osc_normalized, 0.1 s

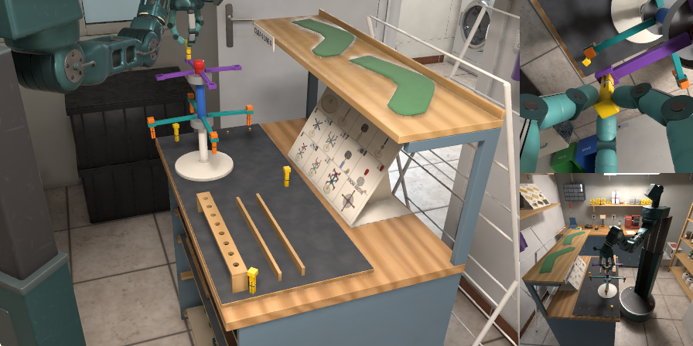R 673 96 379, 0 3 -100, -98 19 0, 17, tips 0 -17 153, 13 8 152, -15 9 153. Base. Camera -600 -793 834, 77 39 -51, 46 -89 1

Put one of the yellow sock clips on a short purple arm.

[0.000, 0.000, -0.019, 0.000, 0.000, 0.000, 0.98, 0.000, 0.000, 0.000, 0.000, 0.000, 0.000, 0.000, 0.000, 0.000, 0.000, 0.000, 0.000]
